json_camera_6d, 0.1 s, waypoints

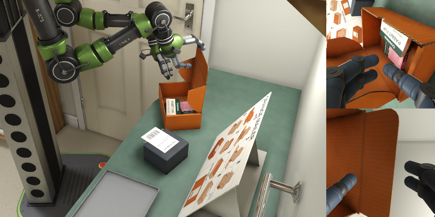R 115 -196 1266, 75 21 63, 51 -79 -34, 65, tips 0 -42 145, 12 40 147, -12 40 146. L 19 -143 1435, 35 88 -32, -8 37 93, 6, tips 0 12 146, 12 -11 147, -12 -11 147. Base. Camera 908, 2 -78 -62
{"right": {"position": [0.115, -0.196, 1.266], "rotation": [-0.426, -0.572, 0.701, 0.510, -0.792, -0.336], "gripper": 0.065, "thumb": [0.000, -0.042, 0.145], "index": [0.012, 0.040, 0.147], "middle": [-0.012, 0.040, 0.146]}, "left": {"position": [0.019, -0.143, 1.435], "rotation": [-0.933, 0.301, -0.196, -0.077, 0.367, 0.927], "gripper": 0.006, "thumb": [0.000, 0.012, 0.146], "index": [0.012, -0.011, 0.147], "middle": [-0.012, -0.011, 0.147]}, "base": [0.000, 0.000, 0.000]}

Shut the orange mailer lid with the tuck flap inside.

{"right": {"position": [0.116, -0.196, 1.266], "rotation": [-0.428, -0.572, 0.699, 0.508, -0.792, -0.337], "gripper": 0.065, "thumb": [0.000, -0.042, 0.145], "index": [0.012, 0.041, 0.146], "middle": [-0.012, 0.041, 0.146]}, "left": {"position": [0.020, -0.136, 1.438], "rotation": [-0.933, 0.302, -0.197, -0.078, 0.366, 0.927], "gripper": 0.006, "thumb": [0.000, 0.012, 0.146], "index": [0.012, -0.011, 0.147], "middle": [-0.012, -0.011, 0.147]}, "base": [0.000, 0.000, 0.000]}
